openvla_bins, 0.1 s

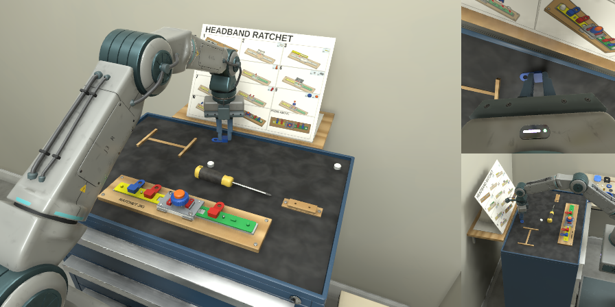R -17 -54 991, 1 82 57, 100 -1 -1, 17. Base. Camera 538, 0 -82 -57

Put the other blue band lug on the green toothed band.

128 122 120 128 133 132 0 128 128 128
